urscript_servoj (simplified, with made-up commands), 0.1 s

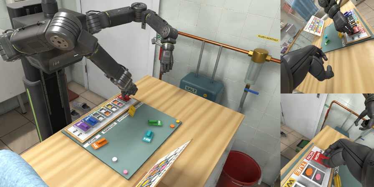R joints 118 -7 -143 96 24 24 97, 386 120 55, -26 0 -97, 1 100 0, 7, tips 13 30 104, 19 49 106, 5 50 105, -9 36 47, -18 35 42. L joints 115 78 -120 106 118 -54 -43, 469 316 131, 0 0 -100, -50 87 0, 10, tips 15 -24 91, 15 -55 92, 5 -36 62, -8 -34 55, -18 -33 50. Torso joints 697. Base. Camera 967 -589 699, -47 68 -57, 80 60 5
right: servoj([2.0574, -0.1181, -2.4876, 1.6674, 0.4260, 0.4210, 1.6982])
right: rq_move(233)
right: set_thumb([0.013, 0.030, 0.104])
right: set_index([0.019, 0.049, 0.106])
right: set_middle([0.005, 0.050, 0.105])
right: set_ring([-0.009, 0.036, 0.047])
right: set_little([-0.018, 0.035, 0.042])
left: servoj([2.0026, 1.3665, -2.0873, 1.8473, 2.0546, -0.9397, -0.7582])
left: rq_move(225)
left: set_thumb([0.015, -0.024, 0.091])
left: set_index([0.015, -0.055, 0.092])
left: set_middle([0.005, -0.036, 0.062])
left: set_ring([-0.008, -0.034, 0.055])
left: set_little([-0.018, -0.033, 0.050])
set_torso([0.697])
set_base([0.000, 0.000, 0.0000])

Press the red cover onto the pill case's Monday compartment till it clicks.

right: servoj([2.0196, -0.0493, -2.4467, 1.7120, 0.3890, 0.3474, 1.7202])
right: rq_move(255)
right: set_thumb([0.016, 0.047, 0.097])
right: set_index([0.017, 0.037, 0.101])
right: set_middle([0.004, 0.043, 0.102])
right: set_ring([-0.009, 0.036, 0.046])
left: servoj([2.0016, 1.3655, -2.0879, 1.8475, 2.0538, -0.9378, -0.7576])
left: set_thumb([0.015, -0.023, 0.091])
set_base([0.000, 0.000, -0.0001])
